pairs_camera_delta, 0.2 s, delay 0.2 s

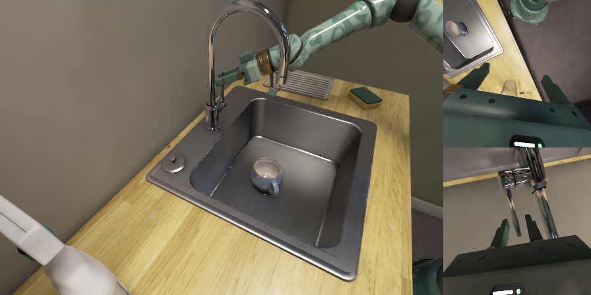R -2 -203 704, -89 21 40, -20 60 -77, 34. L 318 16 141, 0 72 70, 38 64 -66, 110. Camera 649, 0 -72 -70

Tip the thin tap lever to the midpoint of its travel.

R: position x=+0 y=-1 z=-1 rotation rx=-0.1 ry=+0.0 rz=+0.1 grip=-34 | L: position x=+0 y=+0 z=+0
